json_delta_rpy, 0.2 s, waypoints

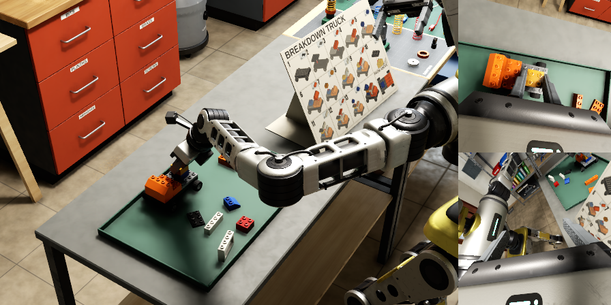R 324 -68 1171, -39 79 -48, 90 20 -40, 110. L 490 494 921, 51 14 -85, 27 -96 0, 31. Base. Camera -611 1185 1989, 62 -48 -62, -61 -79 -1

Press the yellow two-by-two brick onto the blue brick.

{"right": {"position": {"x": 0.8, "y": 1.2, "z": 0.2}, "rotation": {"roll": -0.1, "pitch": 0.1, "yaw": 0.0}}, "left": {"position": {"x": -1.6, "y": 1.2, "z": -10.0}, "rotation": {"roll": 0.1, "pitch": 1.4, "yaw": 0.1}, "grip": 0.16}, "base": {"forward": 0.1, "left": -0.3, "turn_left": 0.0}}
